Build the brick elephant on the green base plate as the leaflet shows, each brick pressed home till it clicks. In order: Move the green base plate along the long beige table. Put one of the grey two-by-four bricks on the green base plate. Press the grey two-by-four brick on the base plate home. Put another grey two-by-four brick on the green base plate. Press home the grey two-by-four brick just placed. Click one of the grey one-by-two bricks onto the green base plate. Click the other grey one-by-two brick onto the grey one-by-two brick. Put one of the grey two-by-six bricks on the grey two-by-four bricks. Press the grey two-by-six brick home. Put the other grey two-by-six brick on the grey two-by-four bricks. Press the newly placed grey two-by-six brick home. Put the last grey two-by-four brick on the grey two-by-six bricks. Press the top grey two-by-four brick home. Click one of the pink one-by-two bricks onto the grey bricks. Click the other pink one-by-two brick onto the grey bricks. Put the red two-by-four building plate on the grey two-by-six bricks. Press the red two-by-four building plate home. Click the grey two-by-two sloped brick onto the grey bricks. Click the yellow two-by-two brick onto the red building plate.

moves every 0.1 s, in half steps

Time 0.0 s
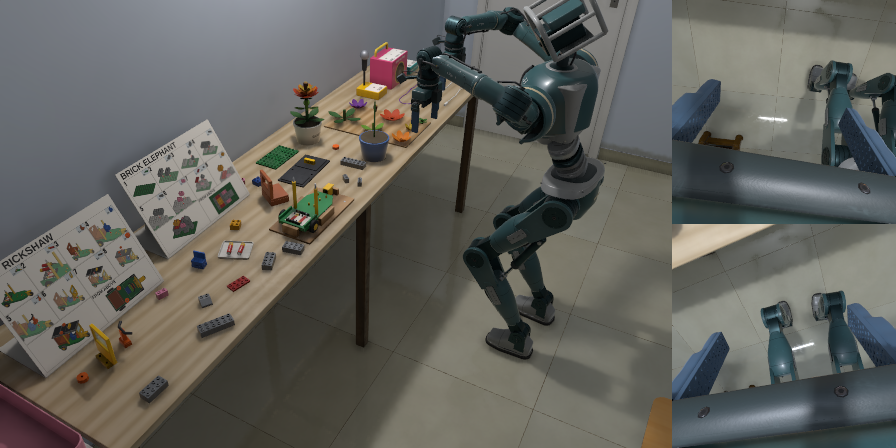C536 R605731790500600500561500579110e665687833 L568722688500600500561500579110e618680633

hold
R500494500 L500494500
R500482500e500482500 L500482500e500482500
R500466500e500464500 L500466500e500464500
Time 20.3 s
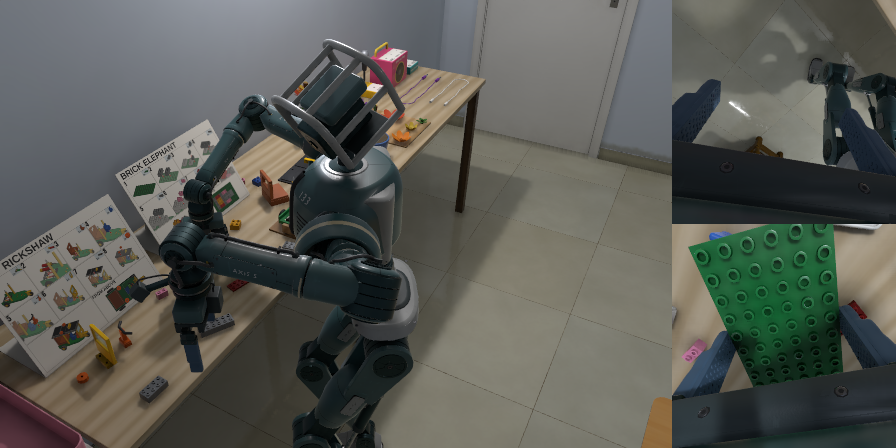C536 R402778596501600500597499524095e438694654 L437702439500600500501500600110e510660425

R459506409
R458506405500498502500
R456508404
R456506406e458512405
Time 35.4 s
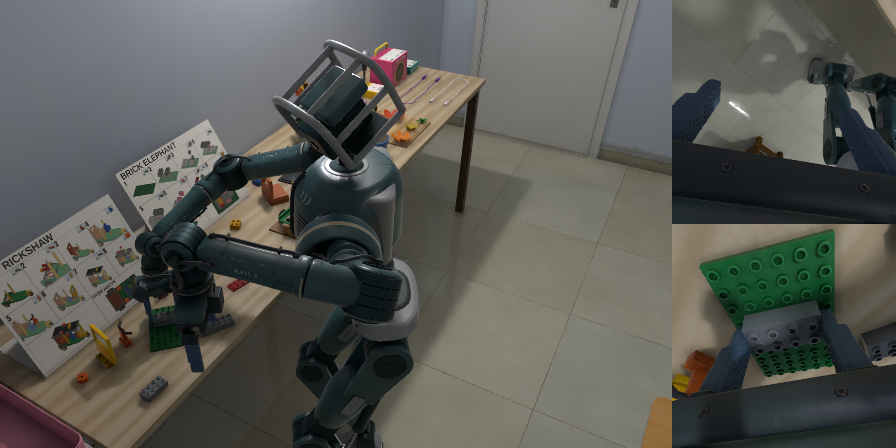C536 R379795550506597475597500526063e424719615 L437702439500600500501500600110e510660425

hold
hold
R500500502
R500492502
R500492500
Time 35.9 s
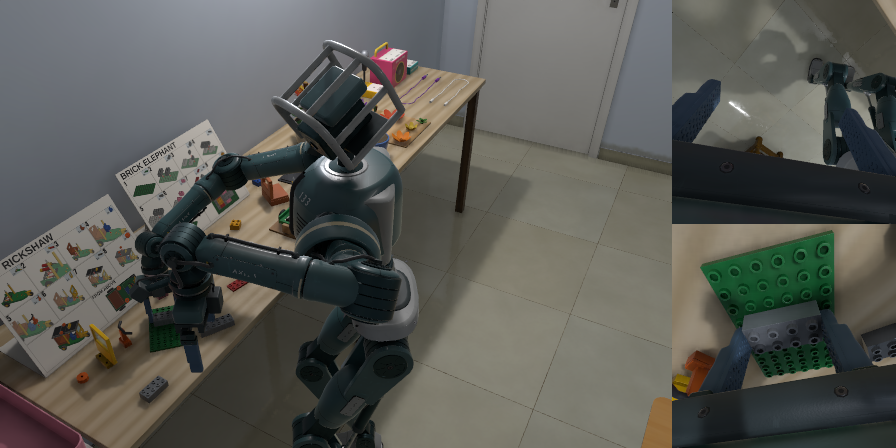C536 R379794550506597476597501526063e424718616 L437702439500600500501500600110e510660425

R502496499500502500500
R502506499
R500510500
R498508501
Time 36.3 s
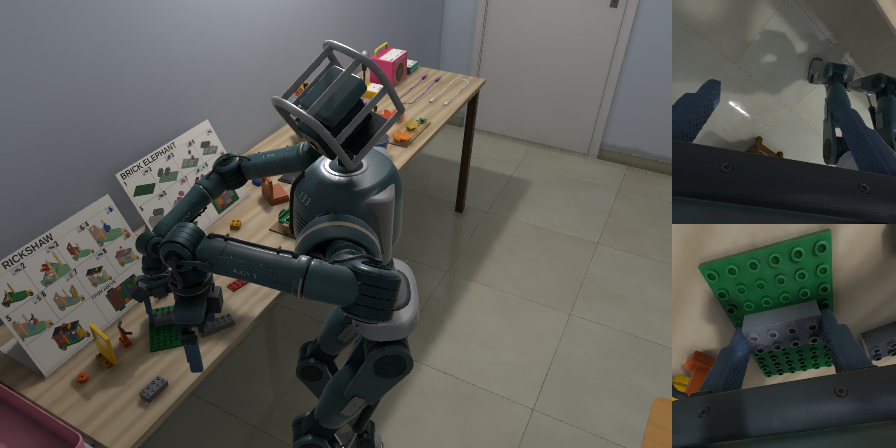C536 R379795550506597476597501525063e424719616 L437702439500600500501500600110e510660425

R498504501
R499504498
R501504496
R502506499
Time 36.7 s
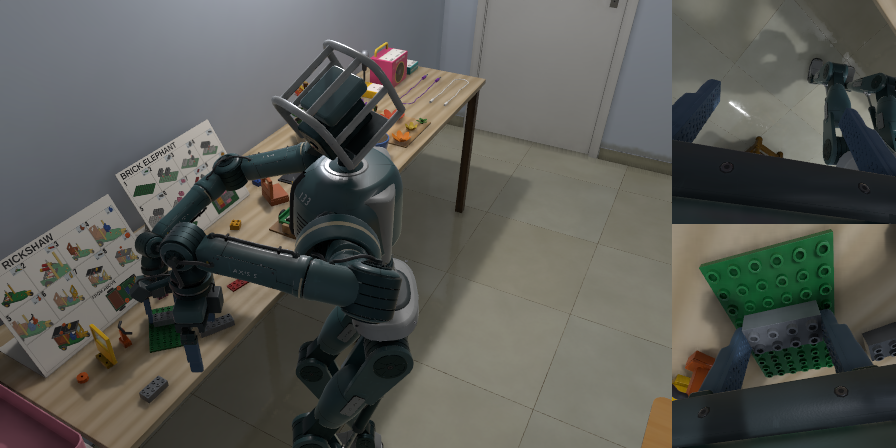C536 R379795550506597476597500525063e424719615 L437702439500600500501500600110e510660425

R506506501
R503512503
R501516502
R500518502
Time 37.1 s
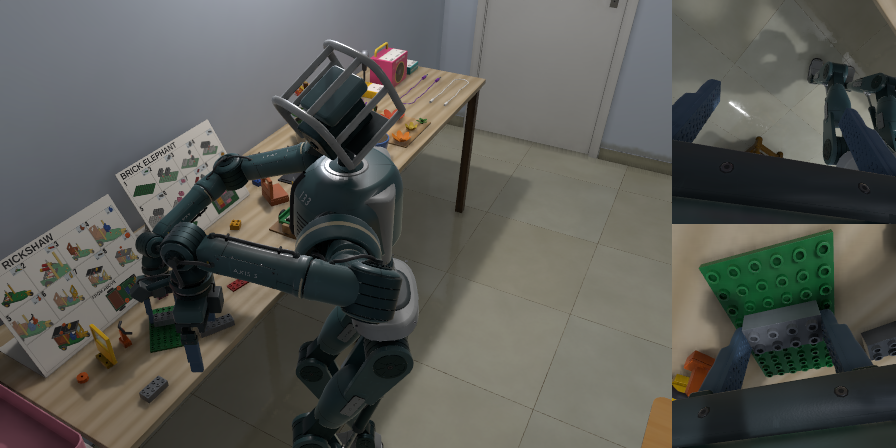C536 R379795550506597475597500525063e424719616 L437702439500600500501500600110e510660425

R500516502
R500514502
R500510502
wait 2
R500498502
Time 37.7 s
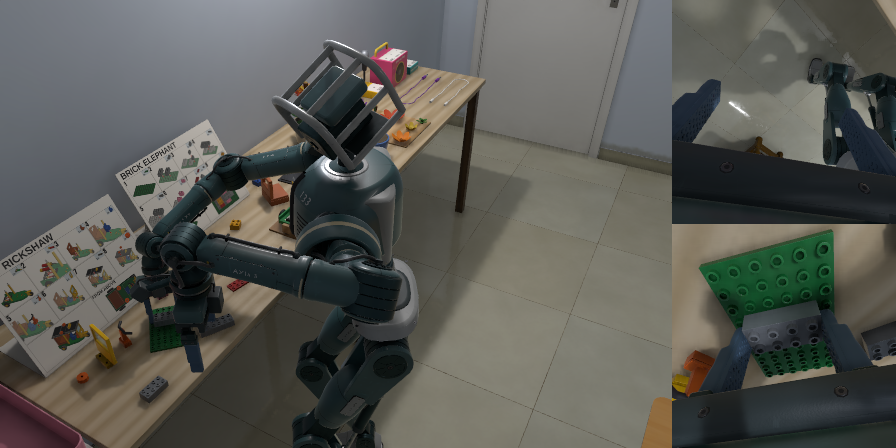C536 R379795550506597475597500525063e424719616 L437702439500600500501500600110e510660425

R500486502
R500484500
hold
hold
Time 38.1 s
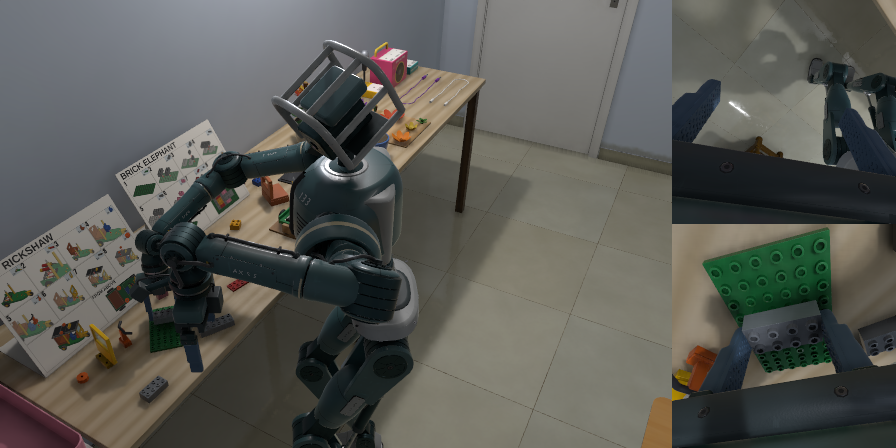C536 R379793550506597476597501525063e424718616 L437702439500600500501500600110e510660425

R498500500
hold
hold
R500504498
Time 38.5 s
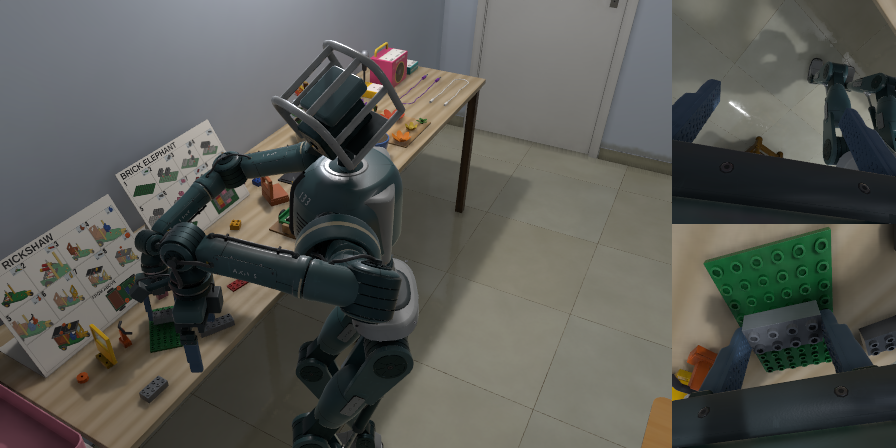C536 R379793550506597476597501525063e424718616 L437702439500600500501500600110e510660425

R501510496500498500500
R501512496
R500512498
R500508502
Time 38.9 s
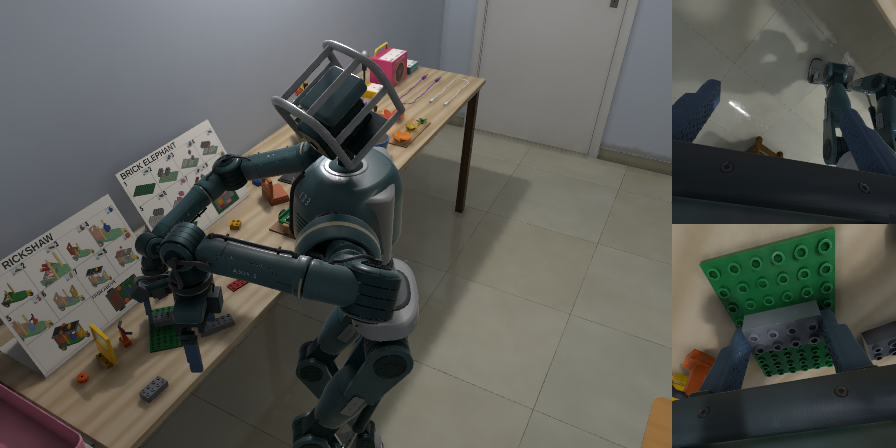C536 R379795549506597476597501526063e424719615 L437702439500600500501500600110e510660425

hold
R498504501
R499506498
R500506498
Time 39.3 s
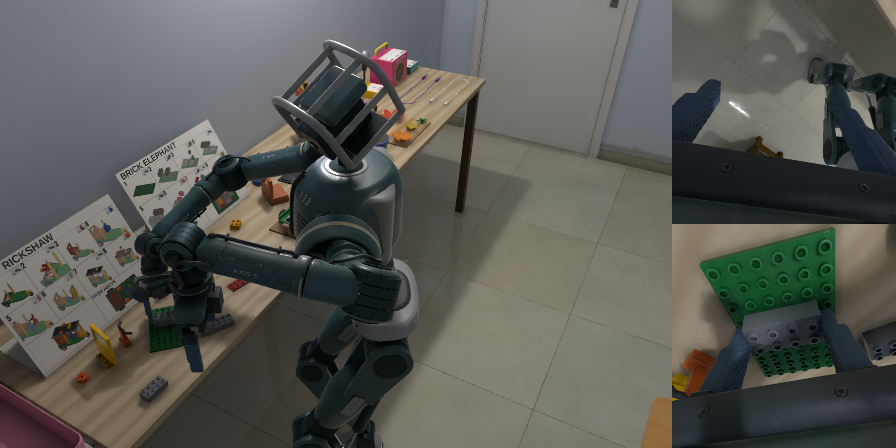C536 R379795549506597476597500526063e424719615 L437702439500600500501500600110e510660425

R504506499
R504512501
R502516500
hold
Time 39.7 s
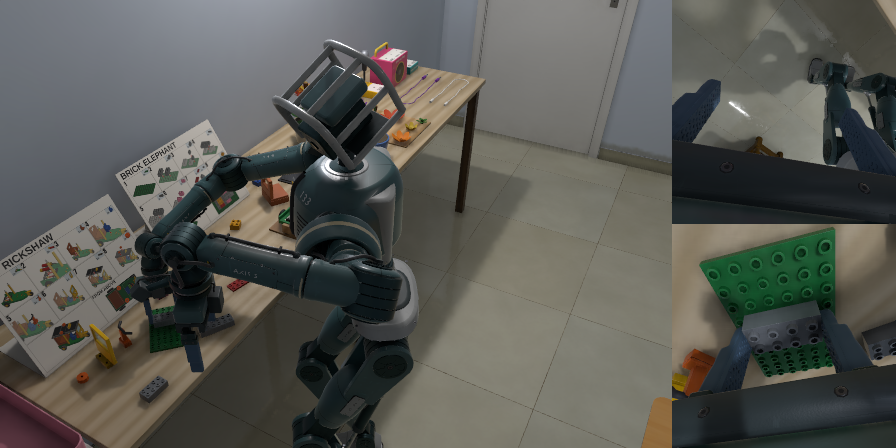C536 R379795549506597476597500526063e424719615 L437702439500600500501500600110e510660425

hold
R501514502
R501512502
R501510502
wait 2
R500500500
R502492500
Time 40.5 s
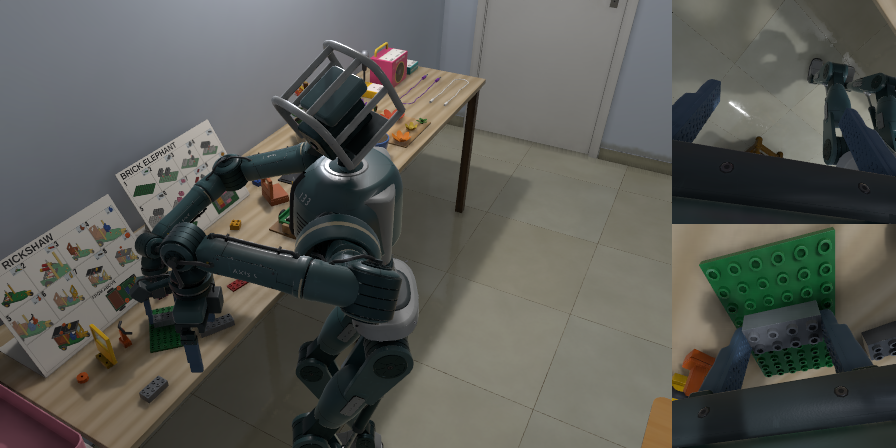C536 R379794549506597476597500526063e424719615 L437702439500600500501500600110e510660425

hold
R502498500
R500506500
R500510500
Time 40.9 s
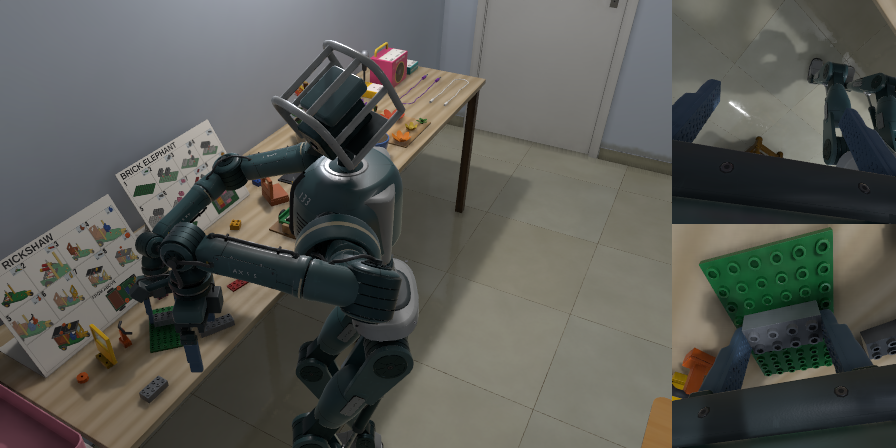C536 R379794549506597476597501526063e424719615 L437702439500600500501500600110e510660425

R498508500
hold
R500504498
R504504499
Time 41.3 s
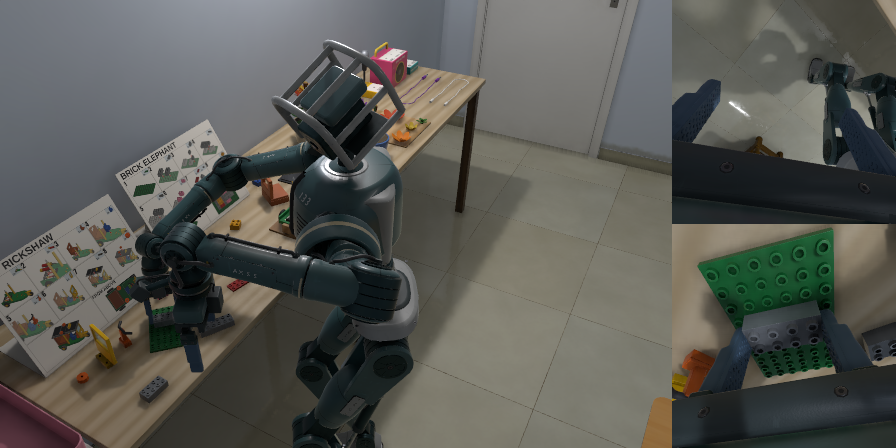C536 R379795549506597476597501526063e424719615 L437702439500600500501500600110e510660425

R504504501
R501506504
R501510504
R500514502
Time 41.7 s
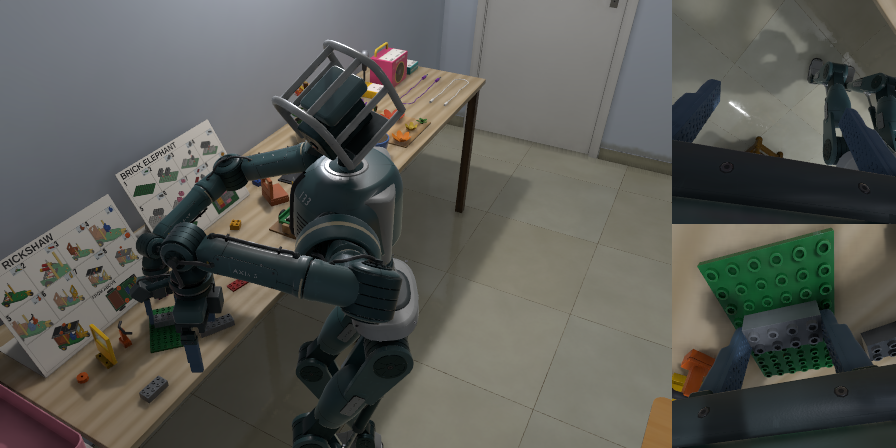C536 R380795549506597475597501526063e424719615 L437702439500600500501500600110e510660425

R500516502502502499500
R500514502
R500512502
R500508502
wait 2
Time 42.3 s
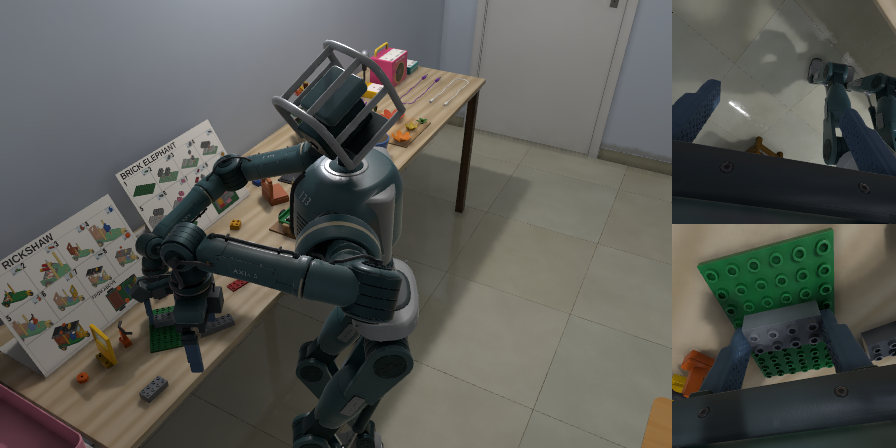C536 R380795549506597476597500526063e424719615 L437702439500600500501500600110e510660425

R500500500500500500500
hold
hold
hold
R500500500500500500510
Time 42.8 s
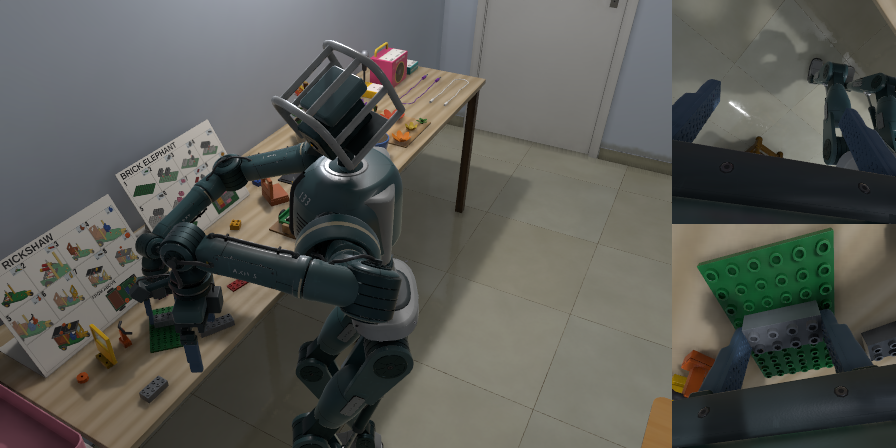C536 R379795549506597475597500526063e424719615 L437702439500600500501500600110e510660425

R500500500500500500507
hold
hold
R500496500
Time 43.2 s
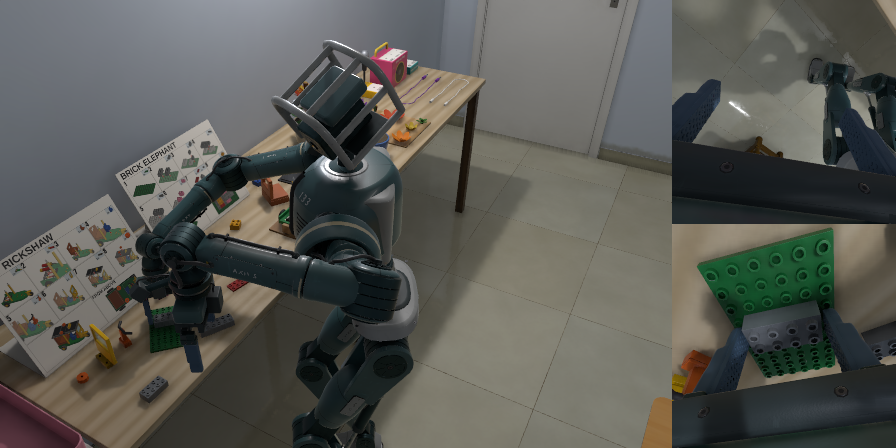C536 R380795549506597475597500526070e424719615 L437702439500600500501500600110e510660425

R500484502
R500474502
R500468500
R500472498
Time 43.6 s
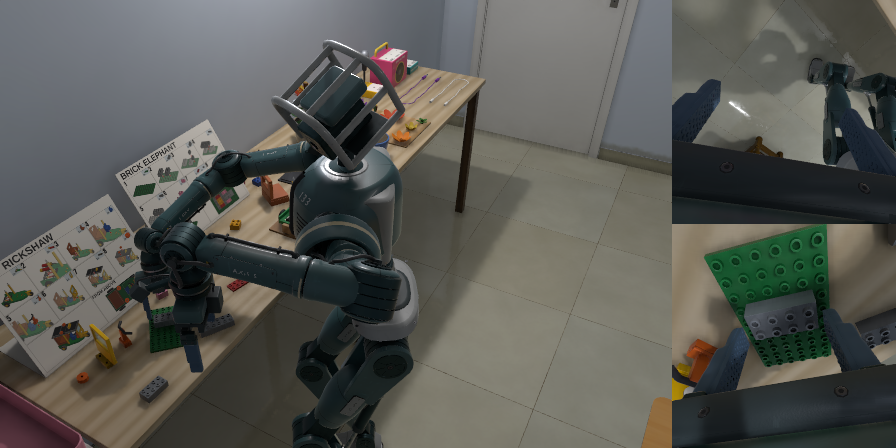C536 R380790549506597475597501526070e424717617 L437702439500600500501500600110e510660425

R502484490
R503496486
hold
hold
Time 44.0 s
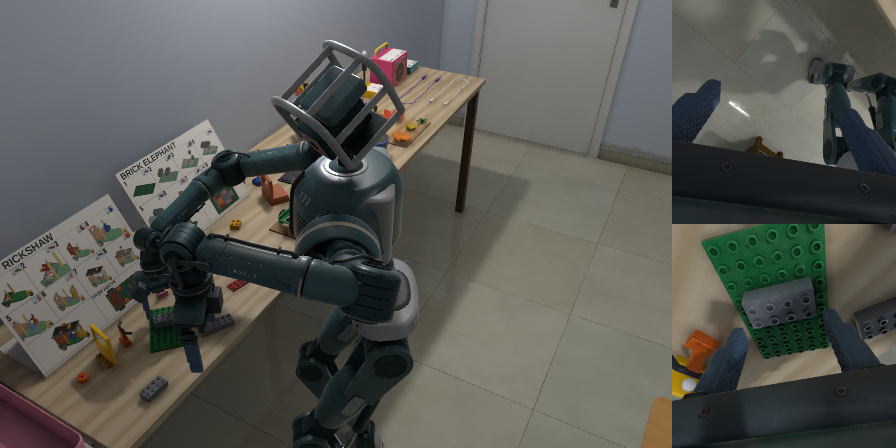C536 R380788547506597476597500526070e423716616 L437702439500600500501500600110e510660425

R500502500502500500474
hold
R500500500500500500500
hold
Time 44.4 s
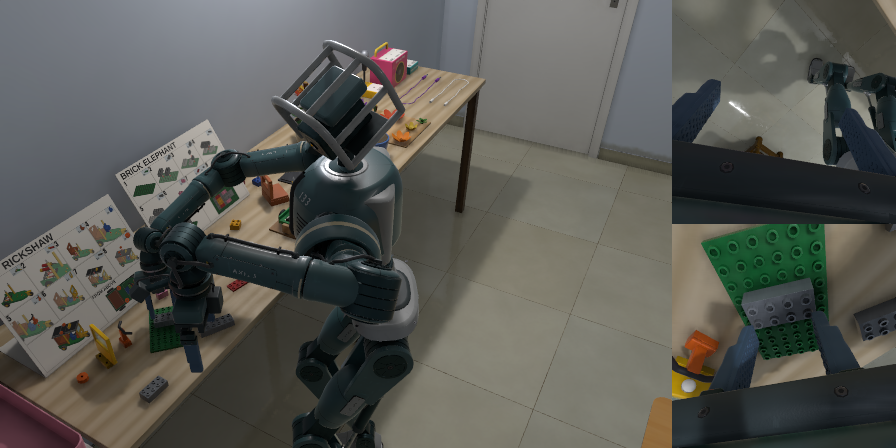C536 R380789547506597476597500526046e423716615 L437702439500600500501500600110e510660425

hold
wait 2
R500506500
R500512500
R500512498
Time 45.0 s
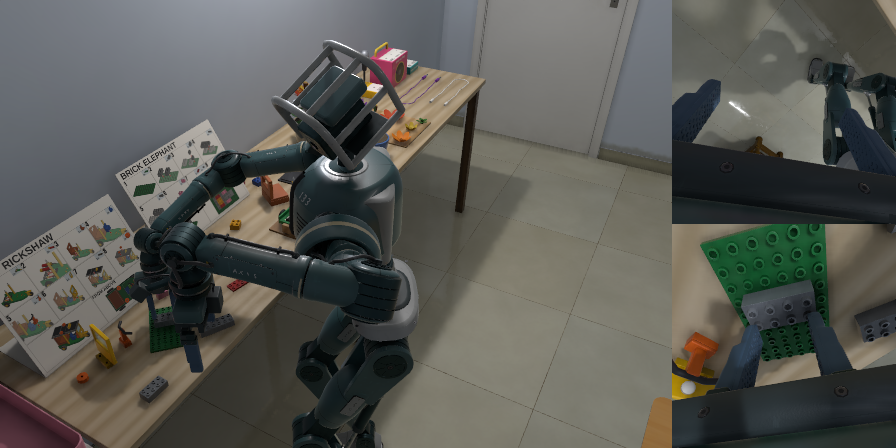C536 R380790547506597476597500526044e423716615 L437702439500600500501500600110e510660425

hold
R500500500
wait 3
R500502500
R500508500
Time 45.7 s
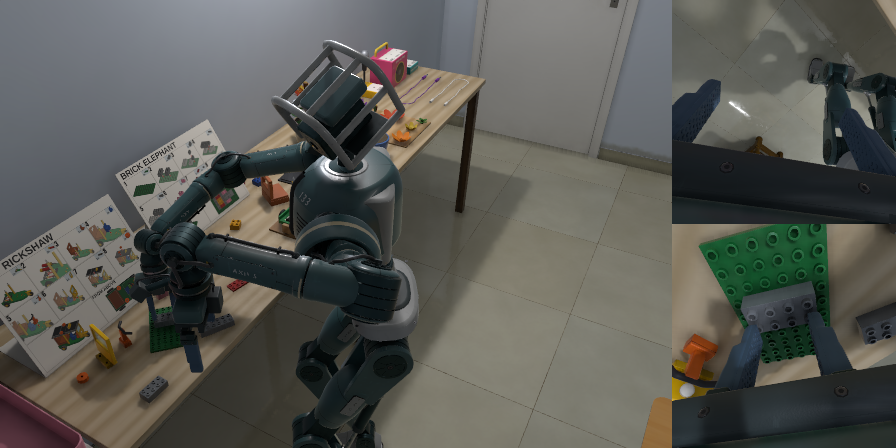C536 R380790547506597476597500526044e423717615 L437702439500600500501500600110e510660425

R500514500
R500516500
R500522500
R500526500
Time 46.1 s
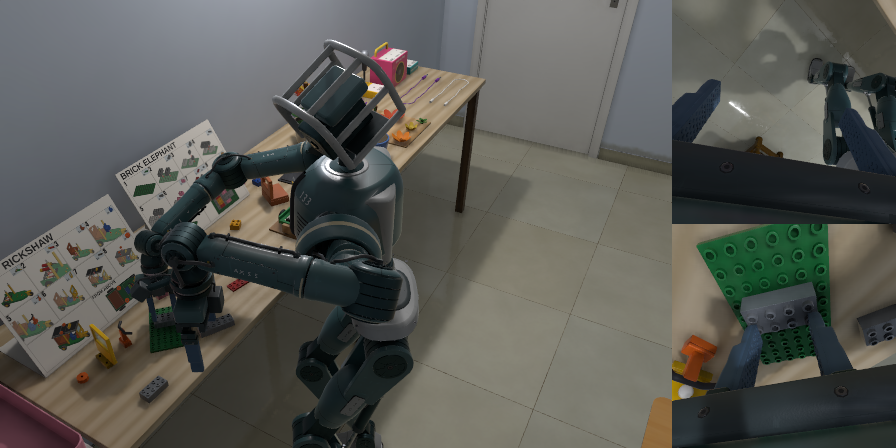C536 R380791547506597475597501526044e424717614 L437702439500600500501500600110e510660425

R499530504
R499532504
R499536504
hold
R499538504
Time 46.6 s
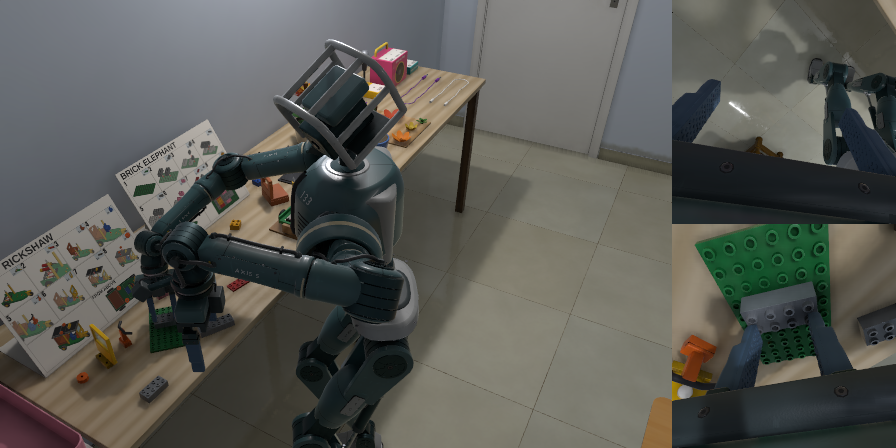C536 R380791547506597475597500526044e424718614 L438702439499600500501500600110e510660425

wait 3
R499540504
R499542504
R499544504
R499546504
R499548504
hold
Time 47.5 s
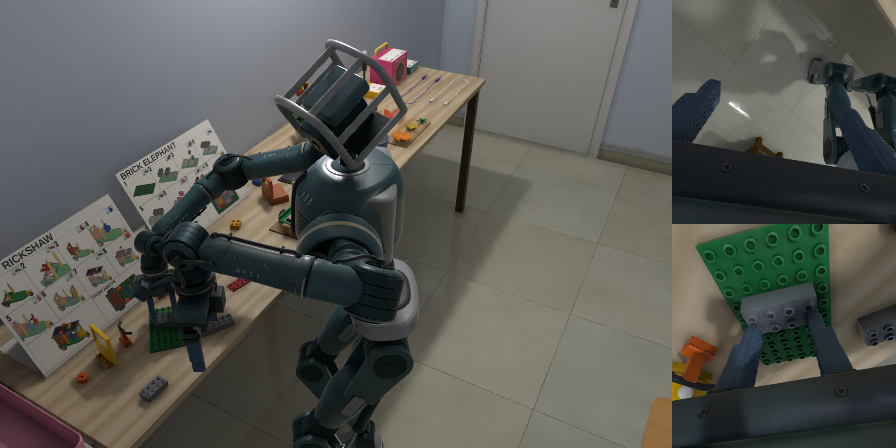C536 R380792547506597475597500526044e424718614 L438702439499600500501500600110e510660425

hold
hold
hold
hold
R500548500
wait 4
L490506498502500499500
L489514493504500499500
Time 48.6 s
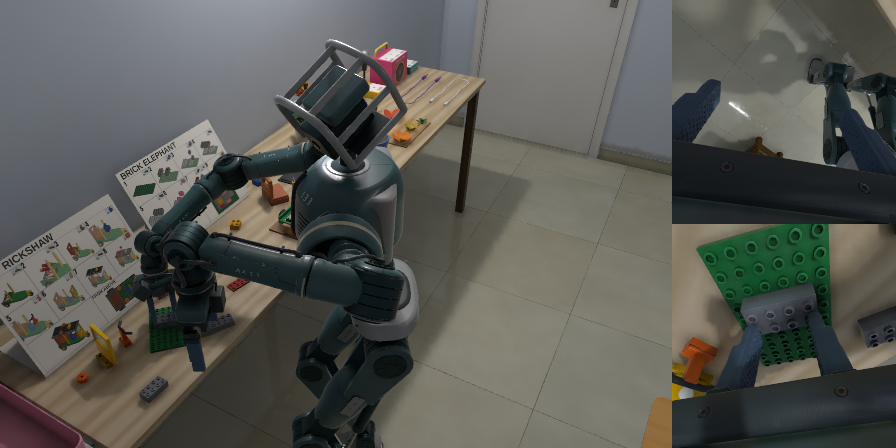C536 R380792547506597475597500526044e424718614 L438702439499600500501500600110e510660425

L488524491508498500500
L486532488512498501500e501536482
L483542487516498502500e498550475
L478552488518498501500e493560471
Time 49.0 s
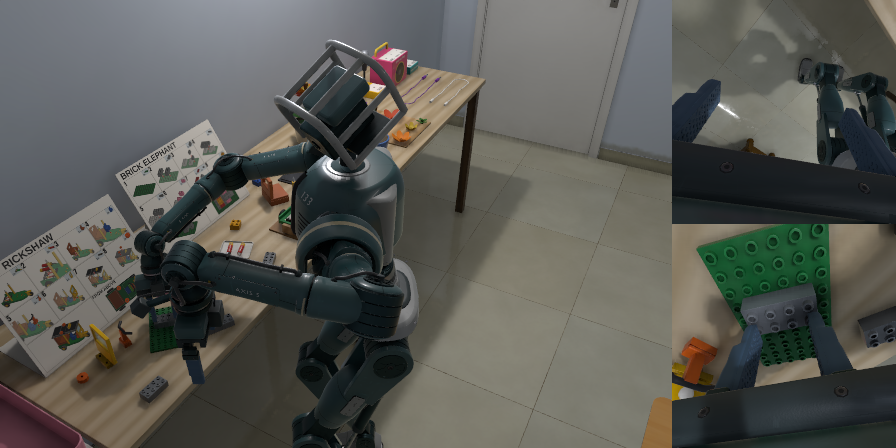C536 R380792547506597475597500526044e424718614 L437708437498600509500491600110e510667421

L473562493520500501500e489564472
L467572500523502500500e480572472
L460580510525504500500e473578475
L453586523525508498500e462580478
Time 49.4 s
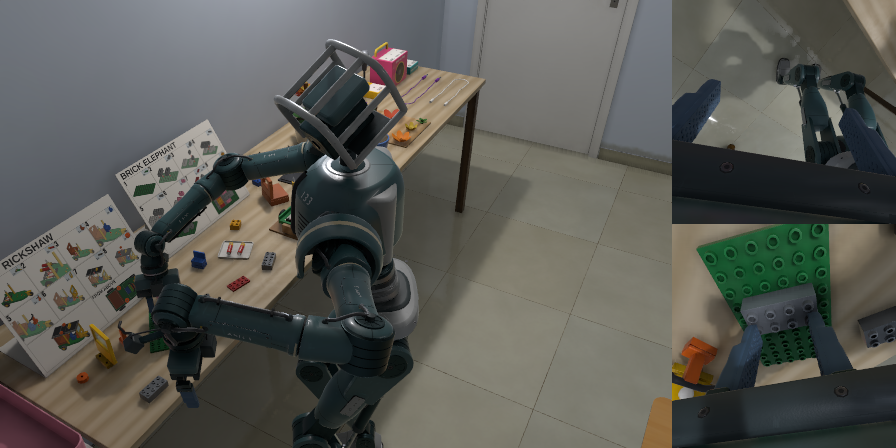C536 R380792547506597475597500526044e424718614 L433719437497597523501477597110e506682415

L447590538521510497500e449580483
L441590551519514497500e433578487
L436588566517518498500
Re506522493 L434584578513522497500e414564507
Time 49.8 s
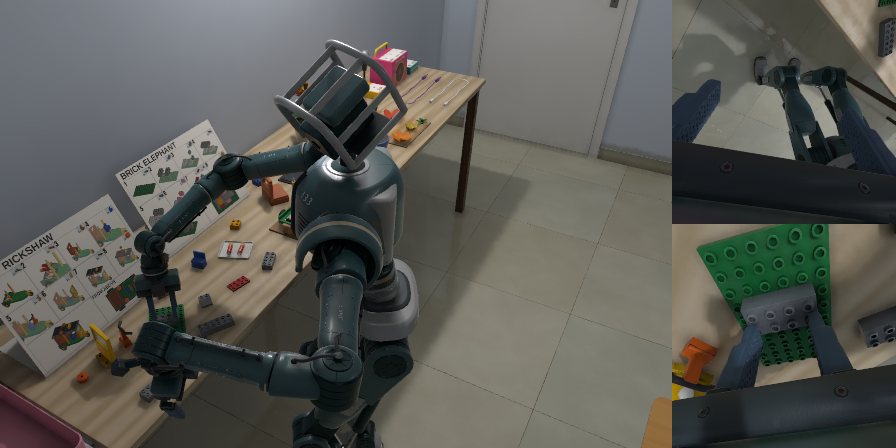C536 R380792547506597475597500526044e424718614 L421739447502592539511461591110e492698413

L434578588507524496500e403554514
L432568594502526499500e401538522
L438564596498528500500e401528530
L441556592491528502500e402512537
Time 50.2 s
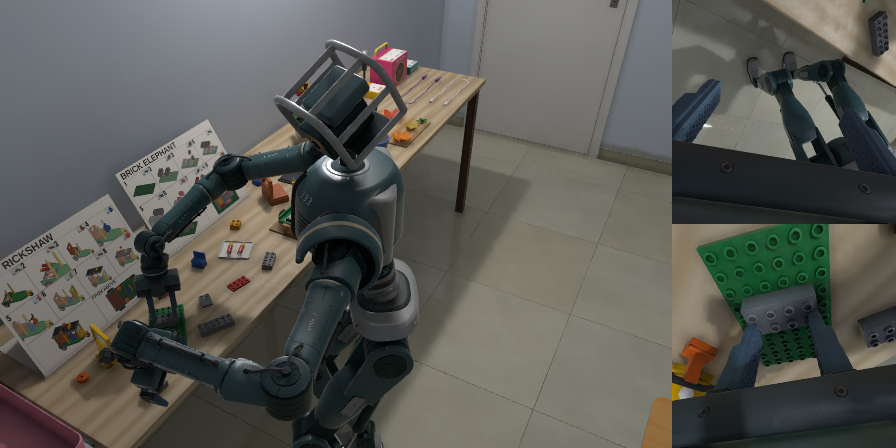C536 R380792547506597475597500526044e424718614 L409754467511591541527458587110e472707418

L443550586487526503500e405496542
L444544574482522506500e412488546
L447538563480518507500e422480546
L448534549477516509500e430476548
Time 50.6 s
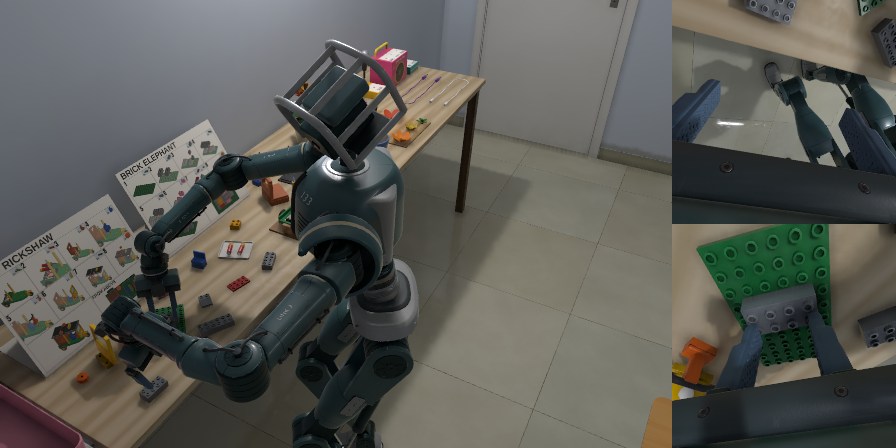C536 R380792547506597475597500526044e424718614 L400761482514595530541467585110e453705427

L449528537477514511500e441468545
L451522529478512513500e450466543
Re502520490 L454516519478508513500e459468539
L458512512481506512500e469470533
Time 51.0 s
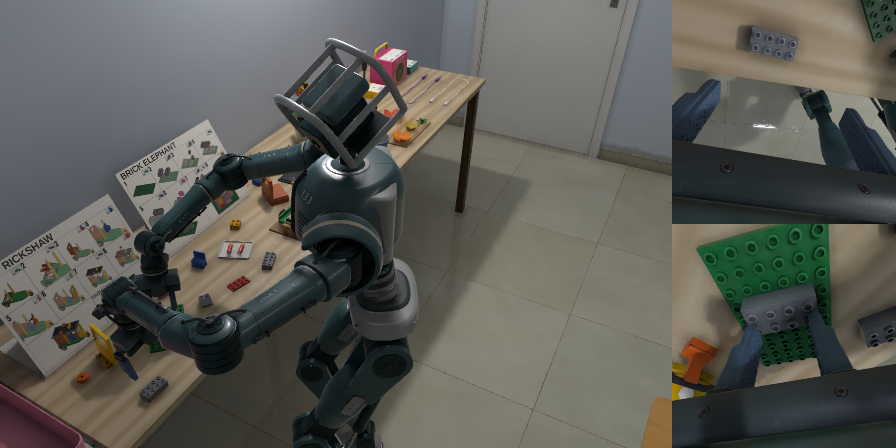C536 R380792547506597475597500526044e424718614 L390766490507599511552487585110e442699436

L464508505485506511500e477474527
L470504503487506509500e482478522
L477504500490504506500e485484519
L485506500
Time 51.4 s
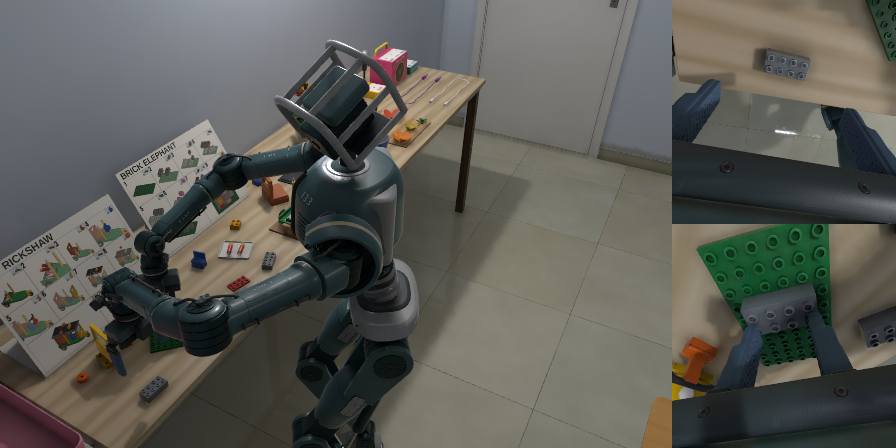C536 R380792547506597475597500526044e424718614 L384767491500600501555499583110e437694441

L490506499
L494506499500500500500
hold
hold
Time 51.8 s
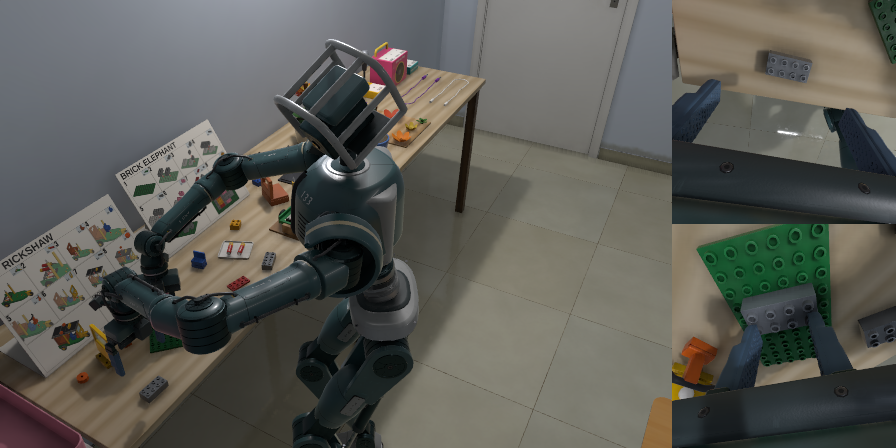C536 R380792547506597475597500526044e424718614 L384767491500600500556500583110e437694442

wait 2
L492506500
L490508499
R502548500 L490508499
hold
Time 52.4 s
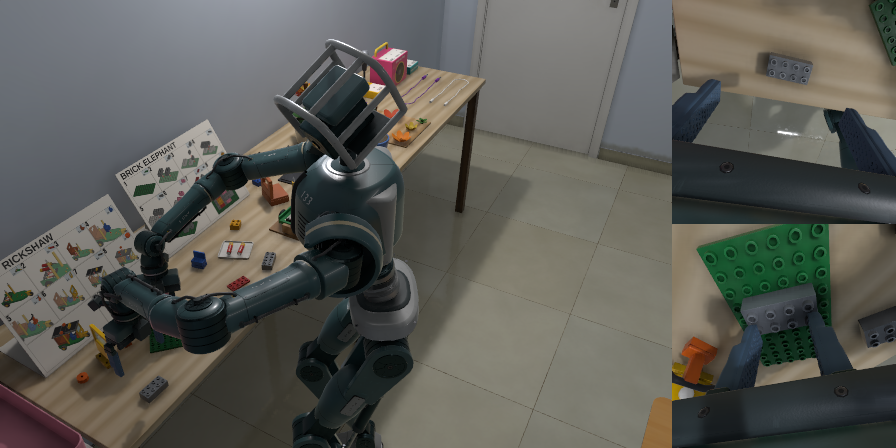C536 R380792547506597475597500526044e424718614 L383767491500600500556500583110e437694442

hold
R502544500
R502526500
R502506500 L496508499500500500476
R502502500 L496522499
